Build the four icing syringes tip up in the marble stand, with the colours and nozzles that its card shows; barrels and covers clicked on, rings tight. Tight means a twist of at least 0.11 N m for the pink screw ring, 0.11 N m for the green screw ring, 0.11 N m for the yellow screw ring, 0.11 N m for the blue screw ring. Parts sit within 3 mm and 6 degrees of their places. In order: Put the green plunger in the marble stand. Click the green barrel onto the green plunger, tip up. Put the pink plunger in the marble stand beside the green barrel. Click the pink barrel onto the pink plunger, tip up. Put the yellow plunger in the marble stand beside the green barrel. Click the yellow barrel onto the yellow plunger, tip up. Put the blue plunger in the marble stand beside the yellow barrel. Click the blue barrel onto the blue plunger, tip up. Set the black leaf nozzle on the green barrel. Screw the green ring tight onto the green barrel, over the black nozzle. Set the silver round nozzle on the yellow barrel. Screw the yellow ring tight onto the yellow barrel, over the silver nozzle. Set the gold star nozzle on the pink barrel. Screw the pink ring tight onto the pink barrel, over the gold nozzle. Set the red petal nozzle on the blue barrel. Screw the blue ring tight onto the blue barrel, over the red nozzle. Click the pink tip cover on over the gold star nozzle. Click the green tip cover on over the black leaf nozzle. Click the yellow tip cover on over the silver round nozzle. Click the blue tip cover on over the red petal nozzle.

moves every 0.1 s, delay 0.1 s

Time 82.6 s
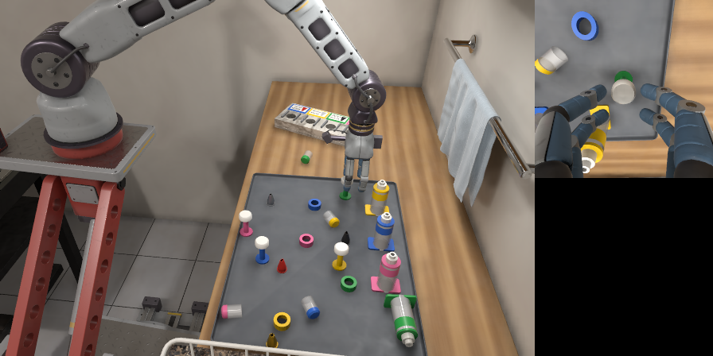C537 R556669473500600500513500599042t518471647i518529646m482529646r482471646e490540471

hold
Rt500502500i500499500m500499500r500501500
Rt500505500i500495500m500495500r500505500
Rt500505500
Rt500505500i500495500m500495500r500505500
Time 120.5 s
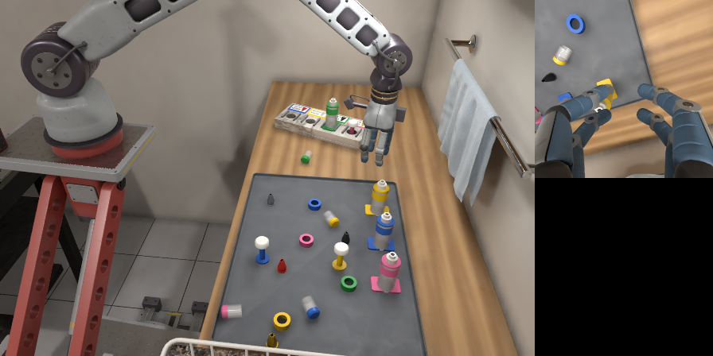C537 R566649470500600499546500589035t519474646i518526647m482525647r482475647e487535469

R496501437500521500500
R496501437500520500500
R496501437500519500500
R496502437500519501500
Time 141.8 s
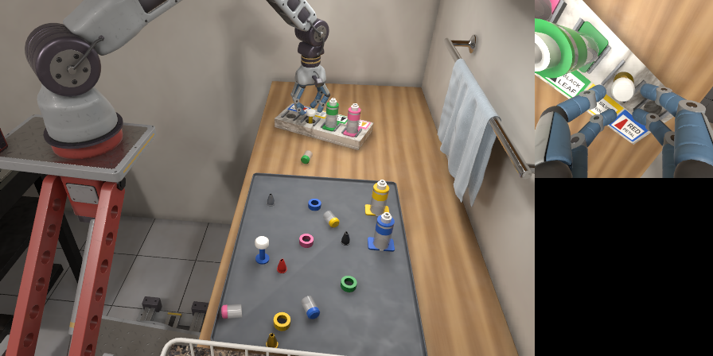C537 R534664566502600501404502473042t519471646i518529646m482521646r482480646e474542524

R506451483500507500500i500498500
R510454470500516501500t500503500i500497500
R515467457500526501500
R517484449500534501500
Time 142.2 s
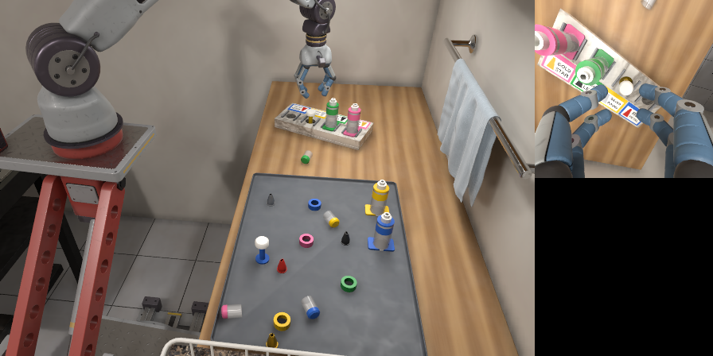C537 R537645557502600501401502488038t519473646i518527646m482525646r482475646e471530517

R518498448499539501500
R516503450499540501500
R515506454500539500500
R515506456500539500500
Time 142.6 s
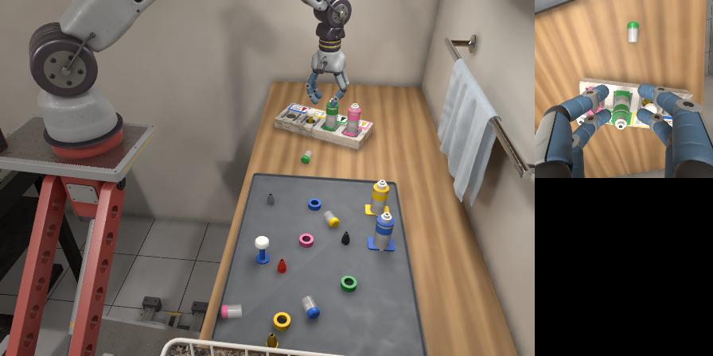C537 R544644536501600500409501542036t519474646i518526646m482525646r482475646e474526506

R514505458500540500500
R514505459500540500500
R513505459500539500500
R513506460500539501500
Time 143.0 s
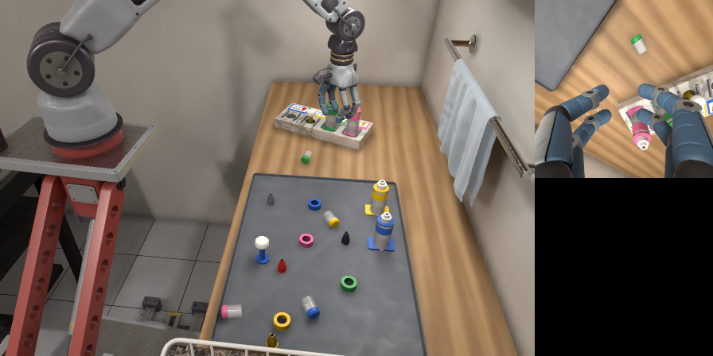C537 R550646519501600500447501585036t519474646i518526646m482525646r482475646e478526497

R513506459500539501500
R514506459500540500500
R514505459499540500500
R514505459499539500500
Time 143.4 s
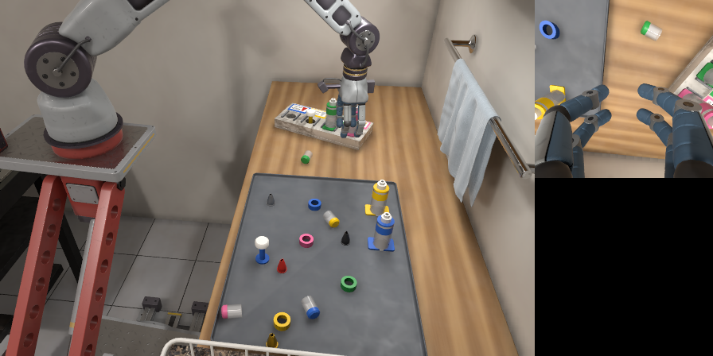C537 R555648502501600500501500600036t519474646i518526646m482525646r482475646e482528487

R514505457500539500500
R514505455500539500500
R515506453500540500500
R516507451500539500500
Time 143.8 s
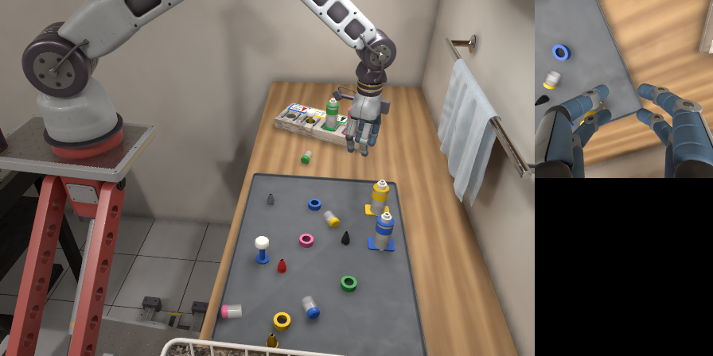C537 R561651484500600500555500584036t519474646i518526646m482525646r482475646e485532478

R516507450500537500500
R516506452500533500500
R513505462500524499500
R508503475500514499500
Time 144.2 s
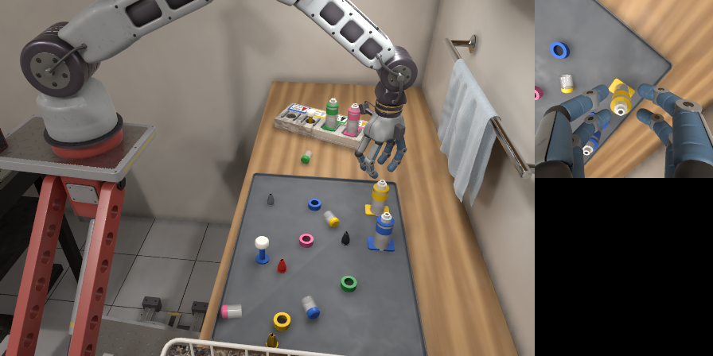C537 R568653463500600500589500546036t519474646i518526646m482525646r482475646e489538466

R504501489499506500500
R502500496499502500500
hold
hold
